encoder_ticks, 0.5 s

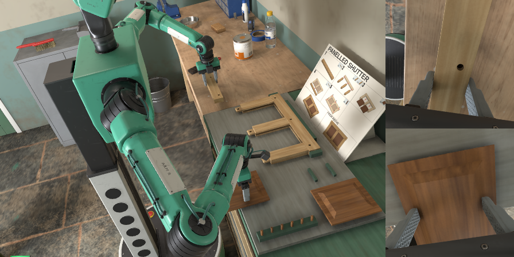R joints 38 68 -66 131 59 -82 61, 376 -303 930, 1 0 -100, 0 -100 0, 94. L joints 75 75 -101 121 -107 71 -41, 431 381 952, 0 0 -100, 100 0 0, 45. Torso joints 765. Base. Camera 216 -1058 1870, 4 77 -64, 96 -19 -18
2475,2823,1293,3534,2720,1115,2737,94,2901,2900,902,3424,827,2854,1585,45,765,0,0,2048

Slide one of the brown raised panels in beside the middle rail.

2484,2706,1276,3537,2682,1034,2820,94,2902,2899,902,3424,828,2857,1585,35,765,0,0,2048
